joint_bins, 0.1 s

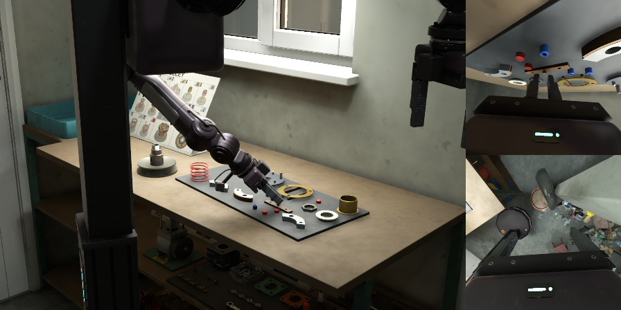R joints 147 4 125 116 31 36 148, 343 -495 1227, 0 0 -100, 0 -100 0, 110. L joints -17 40 -42 93 15 -17 -144, 384 200 838, 68 -18 -71, 25 97 -1, 17. Torso joints 940. Base. Camera -236 -1201 1466, 31 90 -31, 94 -33 0

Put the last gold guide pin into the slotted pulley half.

128 128 128 128 128 128 128 255 129 127 127 126 128 129 128 27 128 128 128 128
